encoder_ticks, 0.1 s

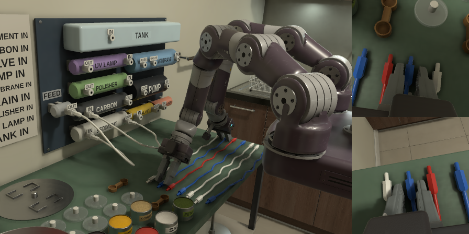R joints -1 59 16 97 100 -42 -12, 430 -329 879, 0 -65 -76, -100 0 1, 21. L joints -28 64 11 89 131 -49 -19, 430 132 878, 1 63 -78, 100 0 1, 21. Torso joints 800. Base. Camera -69 917 1398, 49 -81 -32, -85 -53 6
2037,2721,2228,3156,3186,1574,1912,21,1726,2775,2171,3057,3544,1495,1837,21,800,0,0,2048

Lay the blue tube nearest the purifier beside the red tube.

2037,2720,2229,3157,3186,1574,1912,26,1725,2774,2174,3060,3537,1500,1849,26,800,0,0,2048
